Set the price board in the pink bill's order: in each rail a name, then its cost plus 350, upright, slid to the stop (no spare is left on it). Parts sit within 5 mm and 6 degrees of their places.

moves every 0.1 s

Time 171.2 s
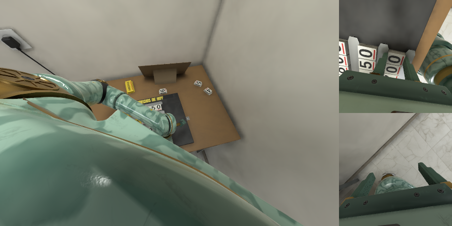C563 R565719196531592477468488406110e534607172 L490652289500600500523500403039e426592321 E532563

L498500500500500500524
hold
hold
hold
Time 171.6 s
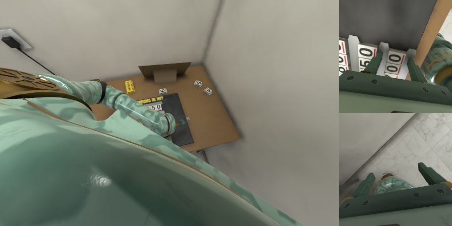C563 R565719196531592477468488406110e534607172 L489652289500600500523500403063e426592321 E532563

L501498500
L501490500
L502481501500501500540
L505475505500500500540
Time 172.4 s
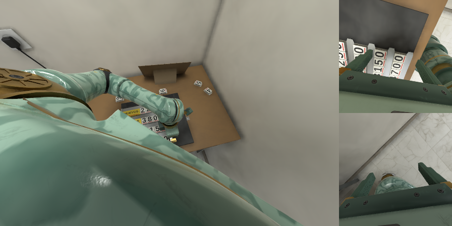C563 R565719196531592477468488406110e534607172 L497636297500600500523500403110e433585329 E532563

L534472539e523481516
L534473540e524481515
L535475540
L533478538
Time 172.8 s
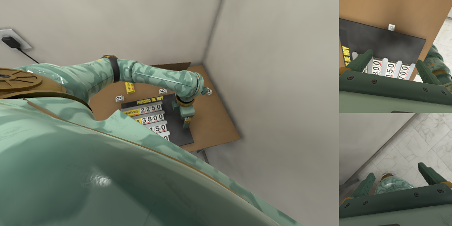C563 R565719196531592477468488406110e534608172 L511625314499600500523500403110e444577336 E532563

L530480535
L522485526
L516490518
L508495510
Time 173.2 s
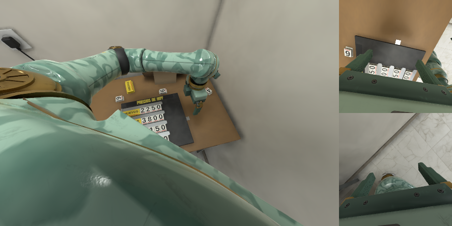C563 R565719196531592477468488406110e534607172 L521618325499600499523500403110e452571338 E532563

hold
hold
hold
L500500500
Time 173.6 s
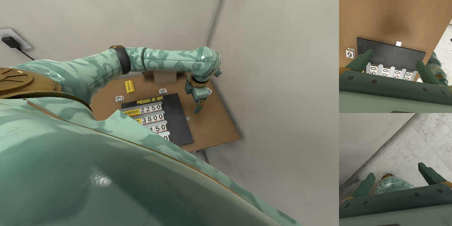C563 R565719196531592477468488406110e534607172 L522617326500600500523500403110e452571338 E532563

hold
hold
hold
hold
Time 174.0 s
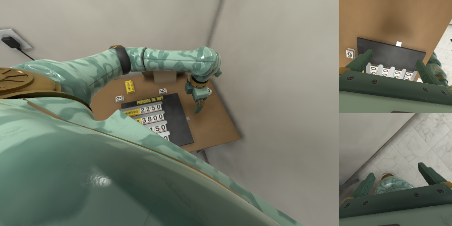C563 R565719196531592477468488406110e534607172 L522617327500600500523500403110e452571338 E532563

hold
hold
hold
hold
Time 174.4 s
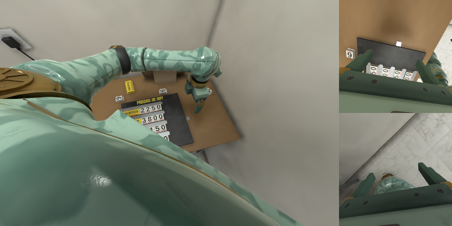C563 R565719196531592477468488406110e534607172 L522617327500600500523500403110e452571338 E532563

done
